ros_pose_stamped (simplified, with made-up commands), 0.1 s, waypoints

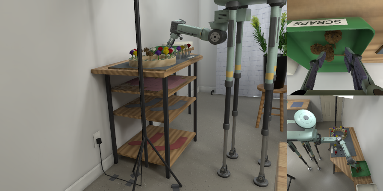R 803 -410 920, 51 -1 -86, 2 100 0, 55. Base. Camera -249 1802 1130, 51 -81 -28, -85 -52 -6
pose: {position: {x: 0.8029, y: -0.4096, z: 0.9201}, orientation: {x: 0.008, y: 0.964, z: -0.003, w: 0.267}}
gripper: {position: 0.0550}
base: {forward: 0.0000, left: 0.0000, turn_left: 0.000}

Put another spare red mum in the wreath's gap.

pose: {position: {x: 0.8029, y: -0.4094, z: 0.9205}, orientation: {x: 0.008, y: 0.964, z: -0.003, w: 0.266}}
gripper: {position: 0.0573}
base: {forward: 0.0003, left: -0.0006, turn_left: 0.000}
